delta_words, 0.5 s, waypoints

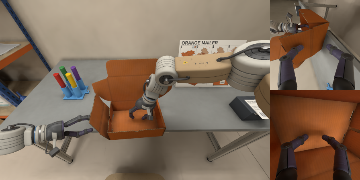R 19 494 296, -27 96 -1, -96 -27 -6, 39, tips 0 -27 145, 0 28 147. L -190 436 223, 84 36 40, -33 93 -15, 66, tips 0 41 146, 0 -42 147. Base. Head 0 45. Camera 1299, 0 71 71, 100 0 0

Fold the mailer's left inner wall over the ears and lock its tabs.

R down 9 near 1 tipleft 1 open 10t500490503i500500500 L right 41 up 35 away 38 tipnear 4 cw 17 tipleft 10 open 2t500499500i500498500 B500500500
